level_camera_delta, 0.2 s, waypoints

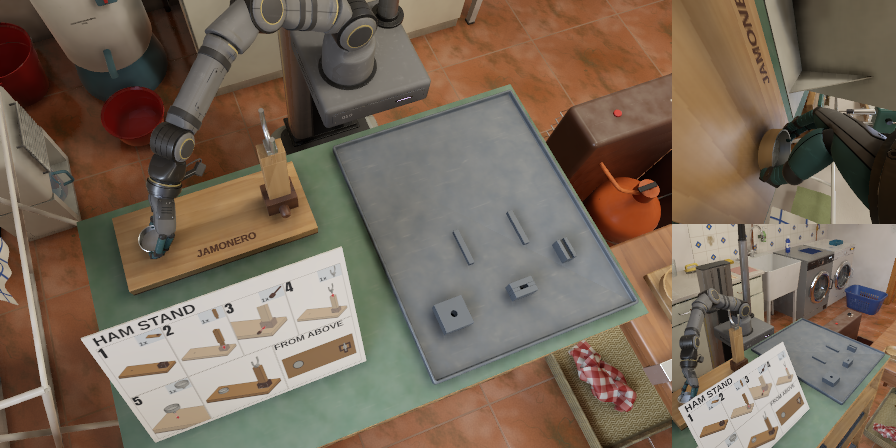R -355 1033 400, -54 83 -14, 25 0 -97, 52, tips 13 8 104, 17 74 107, 4 72 105. Base. Camera 1087, 1 92 39, 100 -1 0

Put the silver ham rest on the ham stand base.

R500504500500500500485t500514499i500498500m500489498 B500500500
